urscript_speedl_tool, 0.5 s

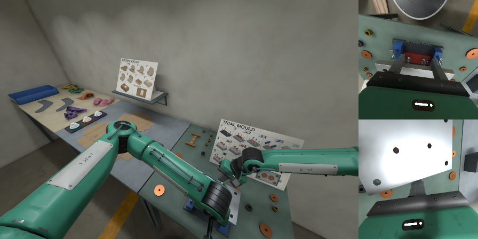R 188 579 293, -43 90 8, -79 -42 45, 0. L 114 580 162, 6 99 13, -87 -1 50, 71. Base. Camera 718, 0 59 81, 100 0 0

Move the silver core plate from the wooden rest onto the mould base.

speedl(in_tool([-0.003, -0.006, 0.016, 0.00, 0.00, 0.00]), a=5) # right
rq_move(255) # right
speedl(in_tool([0.005, 0.000, 0.014, 0.00, 0.00, 0.00]), a=5) # left
rq_move(93) # left
set_base([0.000, 0.000, 0.000])
